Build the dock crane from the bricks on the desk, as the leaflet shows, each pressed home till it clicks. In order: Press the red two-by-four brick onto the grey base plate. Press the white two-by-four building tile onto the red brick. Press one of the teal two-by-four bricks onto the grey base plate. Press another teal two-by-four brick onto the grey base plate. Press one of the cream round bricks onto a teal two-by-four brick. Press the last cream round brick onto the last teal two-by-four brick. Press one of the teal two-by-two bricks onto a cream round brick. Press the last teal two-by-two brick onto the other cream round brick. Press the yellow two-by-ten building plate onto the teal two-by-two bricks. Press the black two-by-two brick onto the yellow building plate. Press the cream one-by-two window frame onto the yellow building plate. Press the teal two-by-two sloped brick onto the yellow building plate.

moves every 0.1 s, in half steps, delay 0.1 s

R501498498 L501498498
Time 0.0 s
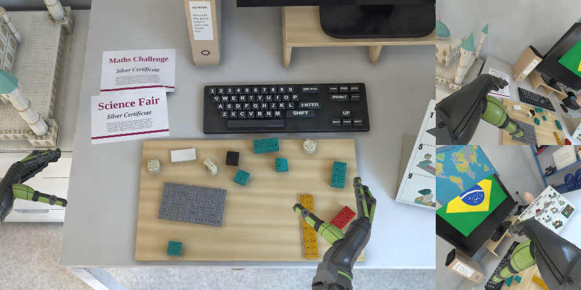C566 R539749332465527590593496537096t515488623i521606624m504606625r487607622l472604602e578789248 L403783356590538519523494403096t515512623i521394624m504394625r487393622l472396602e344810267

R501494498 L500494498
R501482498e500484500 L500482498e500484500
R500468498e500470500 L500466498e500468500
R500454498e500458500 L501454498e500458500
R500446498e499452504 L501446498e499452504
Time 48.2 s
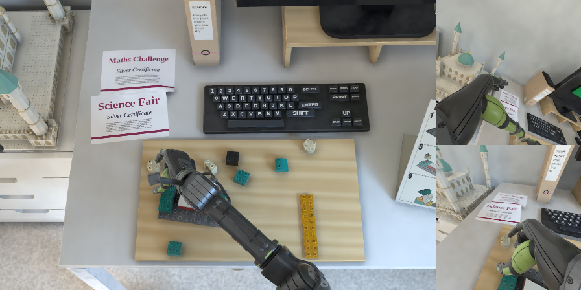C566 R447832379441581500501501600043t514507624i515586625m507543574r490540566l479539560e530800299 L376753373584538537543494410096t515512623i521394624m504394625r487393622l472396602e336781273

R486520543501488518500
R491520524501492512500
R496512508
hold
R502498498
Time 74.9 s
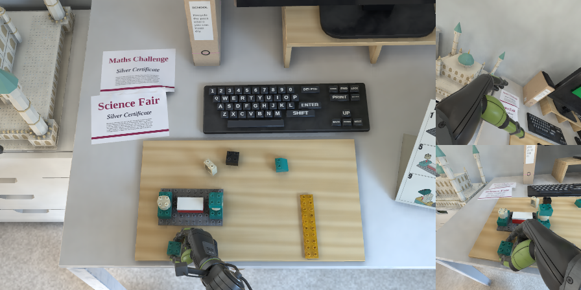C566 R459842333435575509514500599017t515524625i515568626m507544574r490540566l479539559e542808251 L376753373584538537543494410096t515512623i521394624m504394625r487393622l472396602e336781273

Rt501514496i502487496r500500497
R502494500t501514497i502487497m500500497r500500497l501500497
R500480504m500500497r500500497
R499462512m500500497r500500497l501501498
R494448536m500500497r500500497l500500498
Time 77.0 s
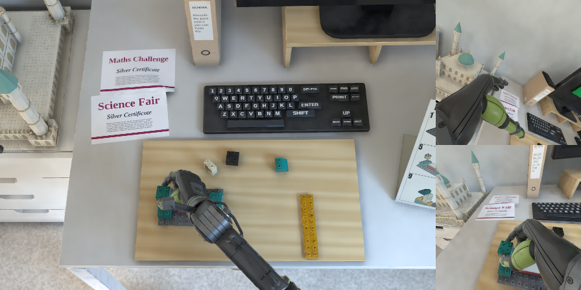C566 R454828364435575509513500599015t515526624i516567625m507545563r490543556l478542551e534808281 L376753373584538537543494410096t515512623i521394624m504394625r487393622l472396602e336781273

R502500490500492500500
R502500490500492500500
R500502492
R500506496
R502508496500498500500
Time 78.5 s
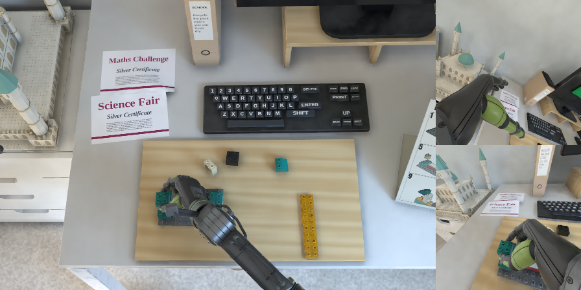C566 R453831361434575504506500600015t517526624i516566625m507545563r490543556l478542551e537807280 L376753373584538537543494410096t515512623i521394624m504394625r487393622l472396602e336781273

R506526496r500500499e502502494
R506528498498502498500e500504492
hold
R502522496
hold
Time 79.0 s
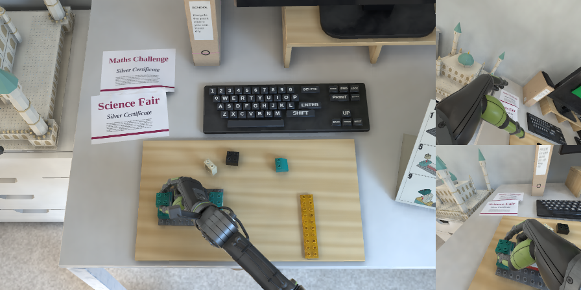C566 R454833361433574505506499600015t521526624i522566625m507545563r490543556l478542551e538807280 L376753373584538537543494410096t515512623i521394624m504394625r487393622l472396602e336781273

hold
R500512496t498522494i497478492
R498504496t499507498i498493498
R496500498t500499500i501501500
R498498498t502497500i502503500
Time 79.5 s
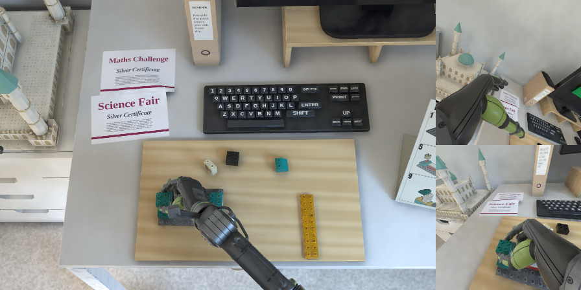C566 R454832361434575505507500600015t520526624i520567625m507545563r490543556l478542551e537807280 L376753373584538537543494410096t515512623i521394624m504394625r487393622l472396602e336781273

R498494496t501495500i501504500
R500488498t498488500i499512500m500499505r500498504l501498503
R502476498t496490500i496512500m500500506r500499504l500499503
R508462498502502500500t496494500i496507500m499500506r500498507l501498505
R534454492500516500500t497499500i496502500m499500505r500500504l500499503
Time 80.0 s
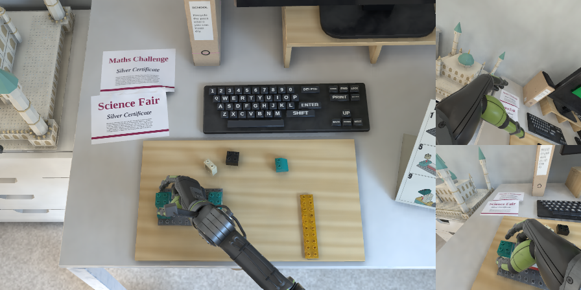C566 R453830361435575504507500600032t519514624i520579626m507544567r490542559l478541553e537807281 L376753373584538537543494410096t515512623i521394624m504394625r487393622l472396602e336781273

R563456487500530498500t498500500i497500500m500499505r500501503
R587468482500542498500r500500502l500500502
R599482479498548498500t499500500e517508433
R607492477498552498500e515506431
R607500479498554496500r500499501l501500502
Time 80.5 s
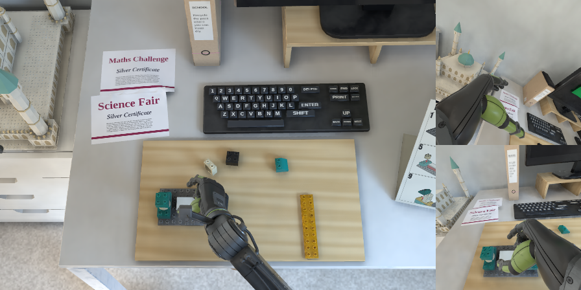C566 R470821358439576522535500594034t516513624i516581626m507544574r490541564l478539558e540808270 L376753373584538537543494410096t515512623i521394624m504394625r487393622l472396602e336781273

R607506479498554496500
R607508479498554496500r500500501
R605512479498552498500r500500501e493502446
R603516481498552498500e492502454
R605522481496554496500e486502461
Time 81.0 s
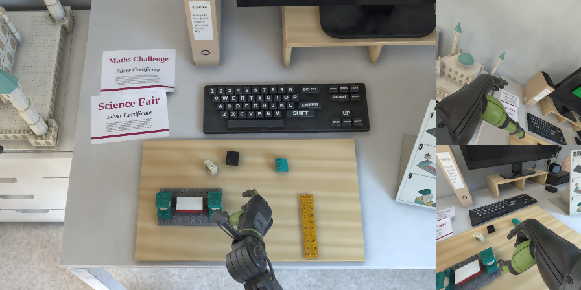C566 R499822353458578546574500567034t515513624i515580626m507544574r490540566l479539560e540809253 L376753373584538537543494410096t515512623i521394624m504394625r487393622l472396602e336781273

R603524481496554498500e480504467
R601528481498552498500e481504473
R599534483496550498500e479506481
R593540486496548498500e477506489
R583546486496542498500e480506495
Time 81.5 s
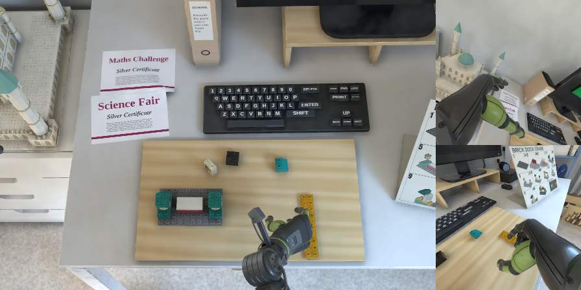C566 R527829348484580558597500525034t515513624i515580626m507544574r490540566l479539560e536810244 L376753373584538537543494410096t515512623i521394624m504394625r487393622l472396602e336781273

R558546489498530498500e484506495
R532538495500518500500e488504497
R514522497500508500500
hold
hold
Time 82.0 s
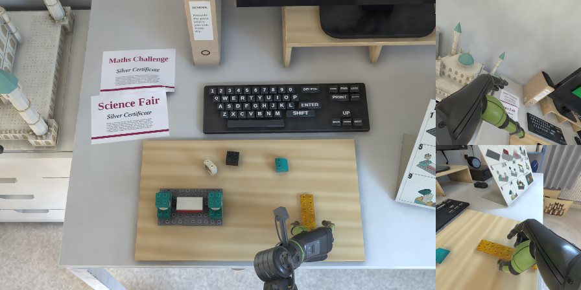C566 R541839346499581559600500502034t515513624i515580626m507544574r490540566l479539560e533811243 L376753373584538537543494410096t515512623i521394624m504394625r487393622l472396602e336781273

hold
R500504502t500505500i500495500
R498508502
R498512502t500505500i500495500
R500514500t500504500i500494500
R500512500t500504500i500494500
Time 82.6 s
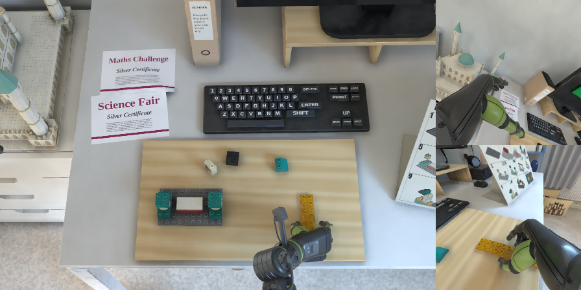C566 R540841346499581559600500502027t515518624i515576626m507544574r490540566l479539560e532811243 L376753373584538537543494410096t515512623i521394624m504394625r487393622l472396602e336781273

R500508498t500504500i500494500
Rt500504500i500494500
Rt500504500i500494500
R502500500t500504500i500494500
Rt500504500i500494500
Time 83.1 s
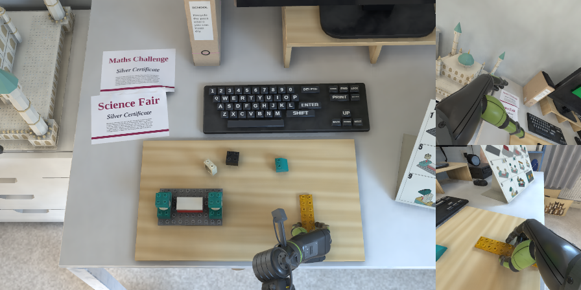C566 R540843346499581559600500502017t515523624i516566626m507544574r490540566l479539560e531811243 L376753373584538537543494410096t515512623i521394624m504394625r487393622l472396602e336781273

Rt500501500i500497499
Rt500506498i501492497m500500499r500500499l500500499
Rt500507498i501492497m500500497r500500497l500500497
Rt500508498i501492498
Ri501493499m500500497r500500497l500500497
Rt499505499m500500497r500500497
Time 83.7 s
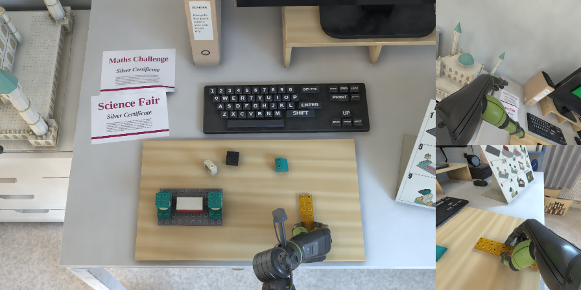C566 R540843346499581559600500502008t516529623i516560624m507544571r490540563l479539557e532811243 L376753373584538537543494410096t515512623i521394624m504394625r487393622l472396602e336781273

R500500500t500506499i501492498m500500497l500501498
R498486500t500508498i501491497m500500497r500501498l501501498
R494468502500494500500t500509498i501490496m500500497r500501498l501501498
R476452505500482500500t500506498i501493497m500500497r500501497l500501498e520494503
R458448508500472500500t499503500i500497499m500500497e528492505
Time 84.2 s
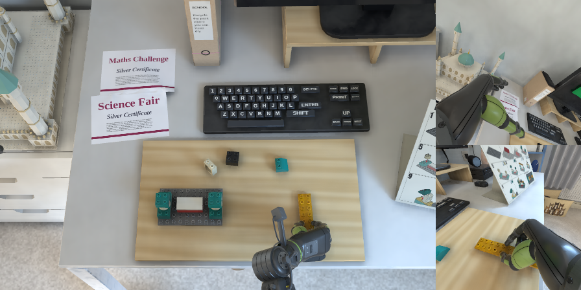C566 R539840346498581559600500503007t516529624i516559625m507544567r490541560l479541554e532811243 L376753373584538537543494410096t515512623i521394624m504394625r487393622l472396602e336781273

R446452509500466500500t499503499m500500499r499501499
R442460511500462500500
R442468511500460502500
R442472511500460502500e531490515
R441474513502460502500t501504499i501495498e529490521
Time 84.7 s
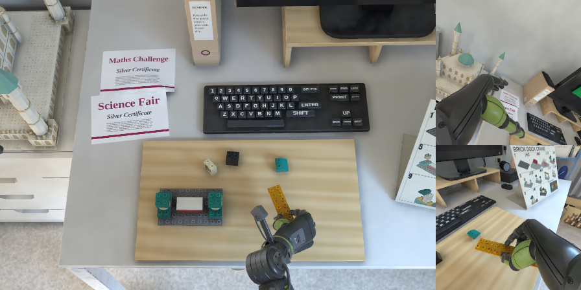C566 R525828349480581555594500534008t515529623i516559625m507544565r490542558l478541553e538809245 L376753373584538537543494410096t515512623i521394624m504394625r487393622l472396602e336781273

R441476513502462500500t500503500i500496499e527492525
R440478511500462500500e523490527
R440478511500460502500e521490531
R441480513500460502500t500504499e522490535
R441482513500460500500t500505498i501495498r500501499l500500499
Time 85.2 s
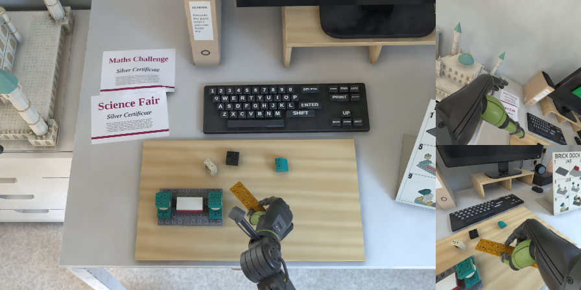C566 R507822352462581545576500565008t515529624i516559625m507544565r490542558l478541553e545807252 L376753373584538537543494410096t515512623i521394624m504394625r487393622l472396602e336781273

R441484513500460500500t500507498i501493498m500501499
R441486513500460502500t501508498i502492497r500501498
R441488513500462502500t501510498i502490497m500501498
R439488513502462502500t501511497i502489496l500500499
R439492513502460500500
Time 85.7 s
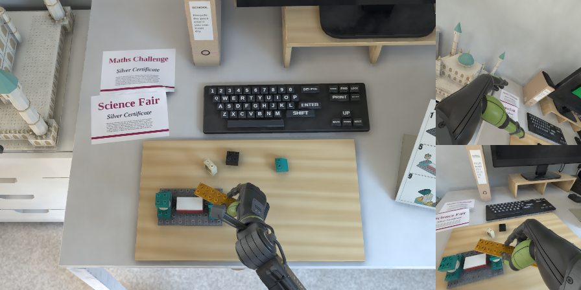C566 R490819356449581528548500588008t515529624i517559625m507545563r490543556l478541552e548805264 L376753373584538537543494410096t515512623i521394624m504394625r487393622l472396602e336781273

R439496513500460500500
R441500513500462502500e503486554
R442506511500464502500
R454518508500470500500
R468526505500478500500
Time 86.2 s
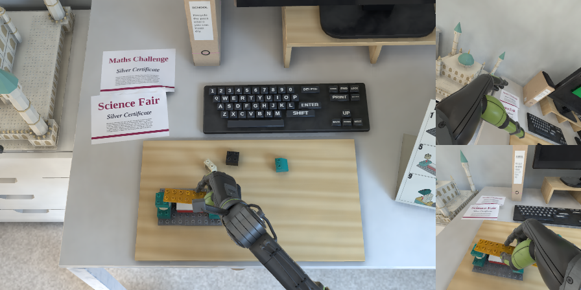C566 R473819359442581508514500599008t515529624i517559625m507545563r490543556l478541551e549802277 L376754373584538537543494410096t515512623i521394624m504394625r487393622l472396602e336781273

R484518501
hold
R502498498t501509498i501491497
Rt501504499i500495498
R502500500500500502500t500503499i499497499m500499501l501500501
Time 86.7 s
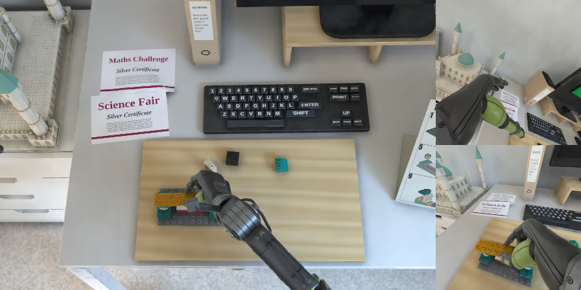C566 R469823360442581502504500600008t515529624i517559625m507545563r490543556l478541551e547802280 L376753373584538537543494410096t515512623i521394624m504394625r487393622l472396602e336781273

R500502504496502504500i500497499r500500501
R500504508494504504500m500499502
R500506506494504502500
R502510502
R502508500
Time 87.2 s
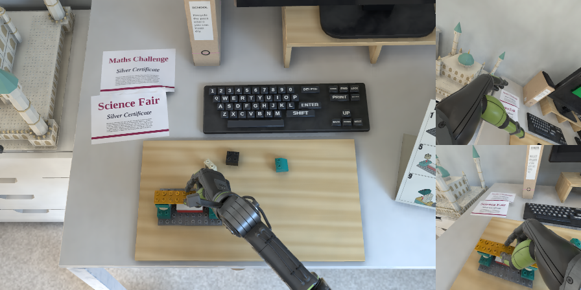C566 R468824361440580501506504600008t515529624i516559625m507544564r490543557l478541552e546802281 L376754373584538537543494410096t515512623i521394624m504394625r487393622l472396602e336781273

R502506498
R502506498
R502506498
R502504498
Rt500505499i500496499
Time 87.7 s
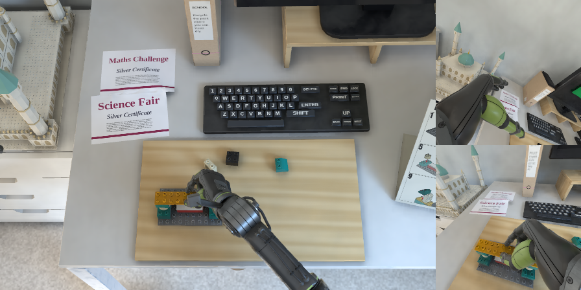C566 R468826362440580501507504600008t515529624i516559625m507544565r490543557l478541552e546803280 L376753373584538537543494410096t515512623i521394624m504394625r487393622l472396602e336781273

Rt501506499i501494498m500501499
Rt501508498i501493497r500500499
Rt501510498i501491497l500500499
R502498498t501512497i501489496
R502494498m500500499
Ri502489496
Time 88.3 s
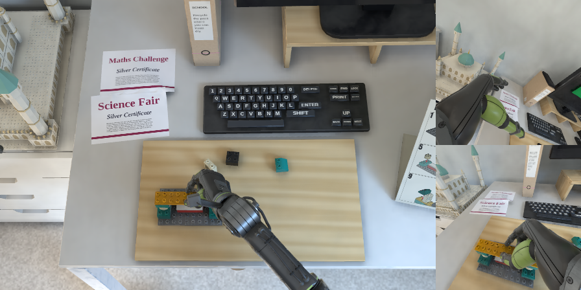C566 R468826362440580501507504600008t515529624i516559625m507545564r490543556l478541551e546803280 L376753373584538537543494410096t515512623i521394624m504394625r487393622l472396602e336781273

R504498500t501507498i501493498
R504502498t501503499i501497499
R502504498i500497499m499500501r500500501l501500501
R502504498
Rt500505499i500495499
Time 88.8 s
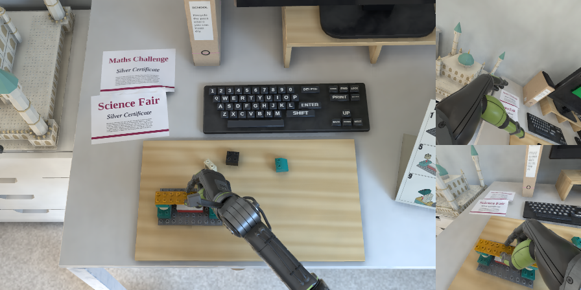C566 R469826362440580501507504600008t515529624i516559625m506545563r490543557l478541552e546803280 L376753373584538537543494410096t515512623i521394624m504394625r487393622l472396602e336781273

Rt501506499i501494498
Rt500508498i501493497r500500499
Rt501510498i502491497m500500499l500500499
R502510498t501511497i502489496
R504516498
R504522496t500512497r500501499
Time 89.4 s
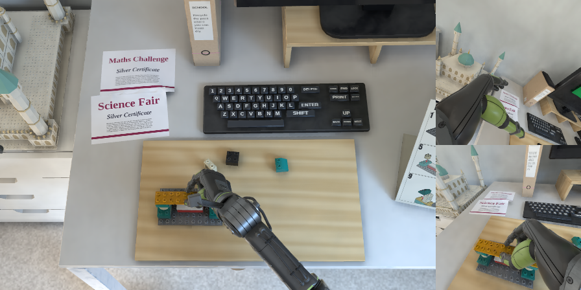C566 R469826362439579501507503600008t516528624i517558624m506545563r490543556l478541551e546803280 L376753373584538537543494410096t515512623i521394624m504394625r487393622l472396602e336781273

R504528496498500500500
R506534496
R506536496
R506534496
hold
